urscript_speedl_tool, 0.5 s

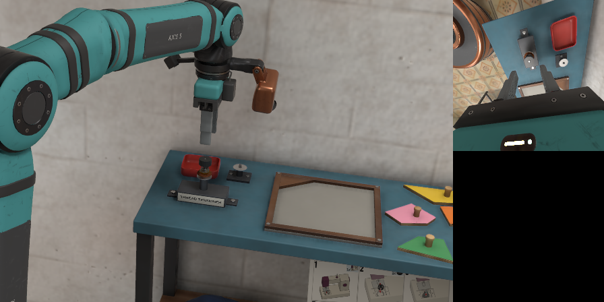R 11 634 1339, 0 100 0, 17 0 98, 46. Camera 787, 3 45 89, 100 -7 0

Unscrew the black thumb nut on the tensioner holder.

speedl(in_tool([0.008, 0.003, 0.030, 0.01, 0.00, 0.98]), a=5)
rq_move(149)
